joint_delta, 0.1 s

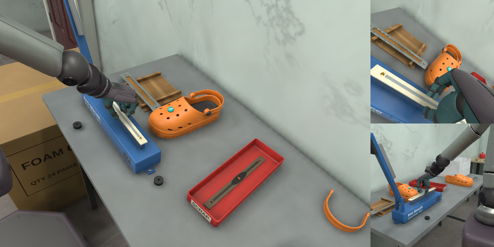R joints 49 9 29 125 22 11 -33, 463 -108 896, 2 1 -100, 99 -14 2, 17, tips 15 29 124, 24 60 126, 7 61 125, -9 41 58, -20 38 56. Torso joints 575. Camera 144 -644 1468, 54 47 -70, 73 -68 9

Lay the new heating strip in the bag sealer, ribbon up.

R503512504504503484493485t502521493i498489496m499492496r499500500l501500500
